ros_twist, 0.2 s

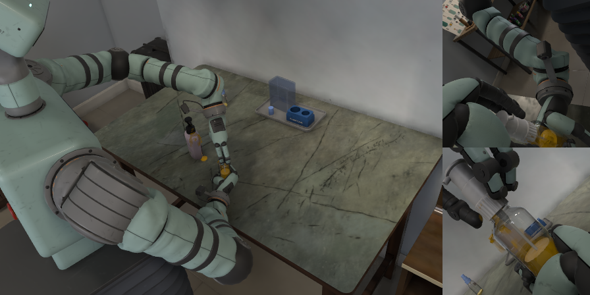R 426 79 89, 27 96 7, 96 -27 3, 0, tips -17 19 87, 17 29 65, 5 24 60. L 410 34 159, 1 1 -100, 38 93 1, 32, tips 13 -17 105, 18 -61 106, 3 -63 106. Base. Camera -11 -693 887, 39 66 -64, 79 -60 -14

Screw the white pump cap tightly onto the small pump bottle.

right_twist: {linear: {x: 0.000, y: 0.000, z: 0.000}, angular: {x: 0.00, y: 0.00, z: 0.00}}
right_gripper: {position: 0.000}
right_thumb: {thumb_x: 0.000, thumb_y: 0.000, thumb_z: 0.000}
right_index: {index_x: 0.000, index_y: 0.000, index_z: 0.000}
right_middle: {middle_x: 0.000, middle_y: 0.000, middle_z: 0.000}
left_twist: {linear: {x: 0.000, y: -0.002, z: 0.002}, angular: {x: 0.00, y: 0.01, z: 1.93}}
left_gripper: {position: 0.032}
left_thumb: {thumb_x: 0.000, thumb_y: 0.000, thumb_z: 0.000}
left_index: {index_x: 0.000, index_y: 0.000, index_z: 0.000}
left_middle: {middle_x: 0.000, middle_y: 0.000, middle_z: 0.000}
cmd_vel: {linear: {x: 0.000, y: 0.000}, angular: {z: 0.00}}
